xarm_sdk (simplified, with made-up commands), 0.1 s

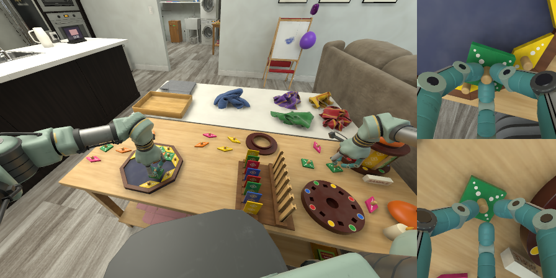R 388 -702 47, 9 -15 -98, -14 -98 14, 19, tips 0 -17 146, 15 8 147, -15 9 147. L 508 130 63, 1 3 -100, 41 -91 -2, 8, tips 0 12 146, 11 -6 147, -9 -6 146. Base. Head -12 43. Camera 106 -20 586, 71 -15 -68, -21 -98 0
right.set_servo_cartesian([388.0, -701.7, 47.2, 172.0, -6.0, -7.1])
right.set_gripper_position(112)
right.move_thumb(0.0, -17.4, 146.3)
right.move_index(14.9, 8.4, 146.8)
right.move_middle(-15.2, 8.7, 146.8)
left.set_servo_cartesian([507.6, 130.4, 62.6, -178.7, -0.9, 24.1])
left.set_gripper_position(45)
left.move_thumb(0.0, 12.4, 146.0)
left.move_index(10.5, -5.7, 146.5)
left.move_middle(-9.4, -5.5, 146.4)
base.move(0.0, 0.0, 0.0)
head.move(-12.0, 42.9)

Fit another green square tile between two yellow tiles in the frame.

right.set_servo_cartesian([387.5, -701.4, 28.0, 172.0, -6.2, -7.1])
right.set_gripper_position(54)
right.move_thumb(0.0, -14.0, 146.3)
right.move_index(9.9, 5.4, 146.8)
right.move_middle(-10.8, 6.0, 146.7)
left.set_servo_cartesian([506.8, 130.0, 40.3, -178.8, -1.0, 24.2])
left.set_gripper_position(0)
left.move_thumb(0.0, 6.9, 143.6)
left.move_index(3.5, -1.5, 143.1)
left.move_middle(-3.4, -2.2, 143.2)
base.move(0.1, 0.0, 0.0)
